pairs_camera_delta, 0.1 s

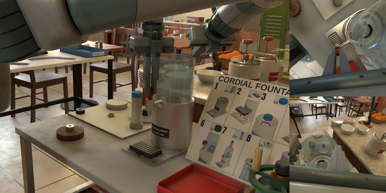R 169 -144 1067, -18 22 96, 98 -3 19, 0. L 18 -22 1021, -3 96 28, 93 -7 35, 11. Base. Camera 1290, 3 -96 -28

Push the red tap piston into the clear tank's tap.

R: position x=+0 y=+7 z=+1 rotation rx=-1.0 ry=-0.1 rz=+0.1 | L: position x=+0 y=+16 z=+5 rotation rx=-0.1 ry=-0.1 rz=+0.2 grip=-11 | base forward=+0 left=+0 turn_left=+0.0
